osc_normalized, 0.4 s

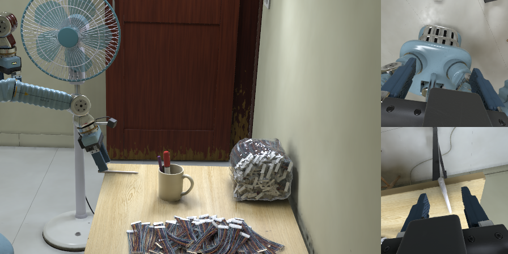R 509 -266 735, 26 -27 -93, 72 70 0, 57. L 312 -21 967, 0 0 -100, 0 -100 0, 94. Camera -615 -1696 1571, 69 63 -36, 69 -72 4

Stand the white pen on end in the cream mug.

[-0.014, -0.003, -0.099, 0.000, -0.002, 0.007, 0.27, 0.000, 0.000, 0.000, 0.000, 0.000, 0.000, -1.00]
